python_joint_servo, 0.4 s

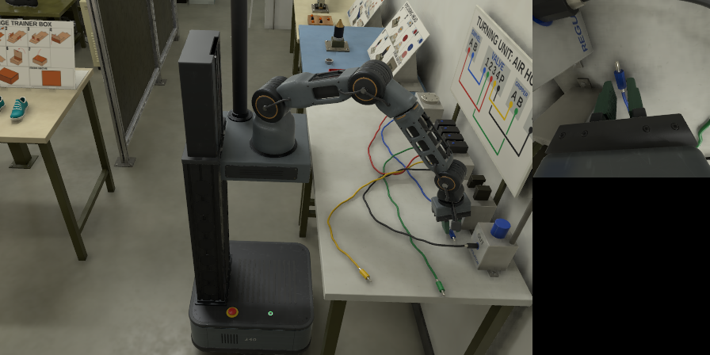R joints 28 58 77 8 31 53, 593 -270 880, 26 -6 -96, -97 -4 -25, 20. Torso joints 568. Base. Camera 38 -1249 1843, 0 77 -63, 100 2 3
arm.servo_j([0.492, 1.005, 1.336, 0.138, 0.549, 0.933])
arm.gripper.move(0.020)
torso.move(0.568)
base.move(0.000, 0.000, 0.000)

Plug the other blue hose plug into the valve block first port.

arm.servo_j([0.480, 1.062, 1.250, 0.030, 0.659, 1.025])
